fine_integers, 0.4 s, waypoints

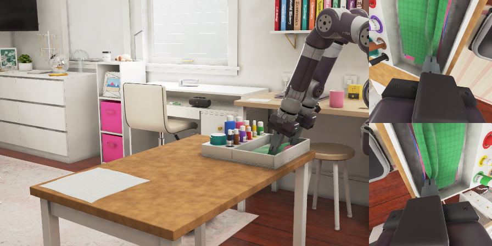R 457 -93 52, 33 0 -94, 94 -1 33, 2. L 459 70 54, 35 0 -94, -94 1 -35, 3. Base. Camera -238 1549 465, 59 -79 -19, -80 -59 -2
45692,-9336,5232,20463,20345,3432,219,45946,7050,5380,-20193,20380,-3620,260,0,0,0

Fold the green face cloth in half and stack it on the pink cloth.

46615,-9280,6668,20309,20285,3052,0,46916,7201,6877,-20308,20450,-3588,550,-1,17,0
